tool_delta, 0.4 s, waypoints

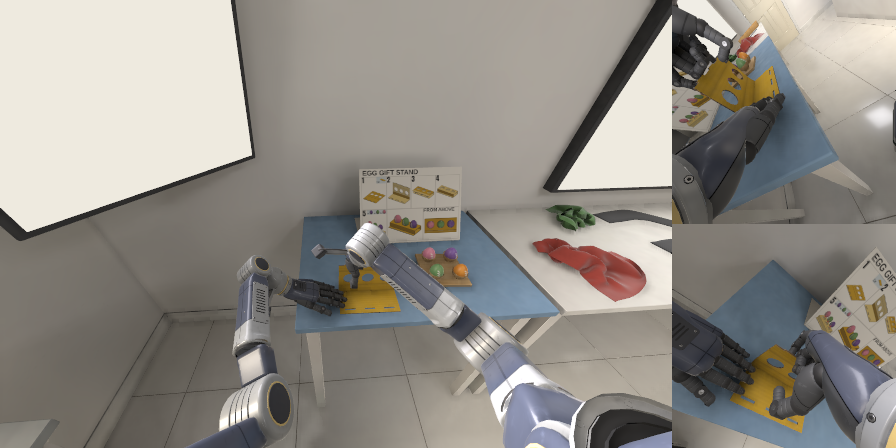R 45 516 441, 0 100 -6, -4 6 100, 32, tips 16 15 107, 15 81 108, 6 43 74, -10 41 66, -22 39 59. L -73 641 403, 14 99 2, -98 14 -11, 30, tips 56 -104 75, 27 -144 97, 4 -153 102, -18 -145 97, -39 -120 88. Camera 1437, 0 59 80, 100 0 0

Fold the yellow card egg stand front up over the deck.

R500436521499499500498t500500500i501493499m500500499r500500500l500500500 L501505507494501499485t500500500i500500500m499519517r500501501l499498497
